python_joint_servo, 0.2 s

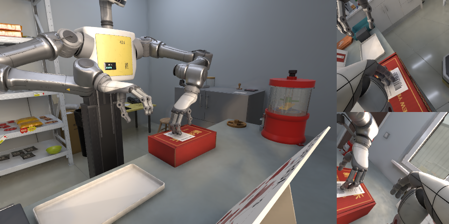R joints 32 71 -57 131 8 -40 67, 578 -199 993, 35 20 -92, 80 44 40, 69, tips 12 9 134, 25 93 135, 7 94 135, -12 94 132. L joints 69 39 -76 101 85 -58 -17, 590 22 897, -3 19 -98, 0 98 19, 74, tips 11 -5 134, 24 -98 135, 6 -95 135, -12 -97 131. Torso joints 765. Base. Camera 1089 -572 1165, -68 69 -25, 71 70 0
right.servo_j([0.564, 1.232, -0.999, 2.292, 0.140, -0.701, 1.167])
right.gripper.move(0.069)
right.move_thumb(0.012, 0.009, 0.134)
right.move_index(0.025, 0.093, 0.135)
right.move_middle(0.007, 0.094, 0.135)
right.move_ring(-0.012, 0.094, 0.132)
left.servo_j([1.201, 0.676, -1.323, 1.757, 1.483, -1.015, -0.293])
left.gripper.move(0.074)
left.move_thumb(0.011, -0.005, 0.134)
left.move_index(0.024, -0.098, 0.135)
left.move_middle(0.006, -0.095, 0.135)
left.move_ring(-0.012, -0.097, 0.131)
torso.move(0.765)
base.move(0.000, 0.000, 0.000)

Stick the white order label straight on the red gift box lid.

right.servo_j([0.565, 1.233, -0.999, 2.292, 0.142, -0.700, 1.167])
right.move_middle(0.007, 0.093, 0.135)
right.move_ring(-0.012, 0.093, 0.132)
left.servo_j([1.218, 0.680, -1.322, 1.759, 1.493, -1.039, -0.279])
left.gripper.move(0.079)
left.move_thumb(0.011, -0.006, 0.134)
left.move_index(0.025, -0.098, 0.135)
left.move_middle(0.004, -0.103, 0.137)
